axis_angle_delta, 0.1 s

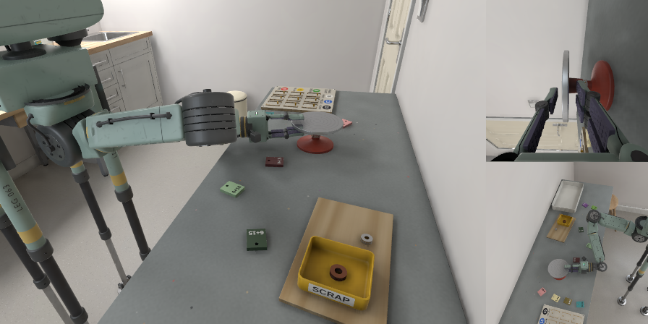R 590 458 74, 87 50 2, 2 1 -100, 32. Camera 891 -302 452, -47 71 -53, 85 53 -5

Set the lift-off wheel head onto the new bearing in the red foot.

position: -2.9 -1.7 0.3; rotation: -0.55 0.84 -0.06 1.0; gripper: 4.6
